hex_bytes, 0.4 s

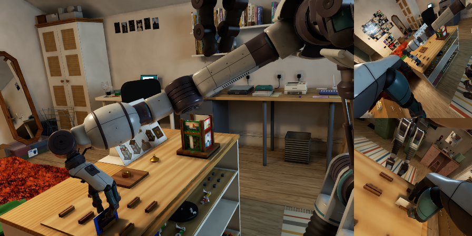R -277 497 789, 0 100 1, 87 0 -49, 22, tips 21 37 153, 34 79 154, 10 80 154. L 95 -4 293, 0 100 -1, 59 0 -81, 119, tips 22 14 152, 30 -130 154, 6 -130 154. Base. Camera 568, -2 25 97, 100 8 0

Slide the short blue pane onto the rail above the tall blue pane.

8047FE8F67F2803804CFB800800800800800800800800800800800800800800800000800800800800800800800800800800800800
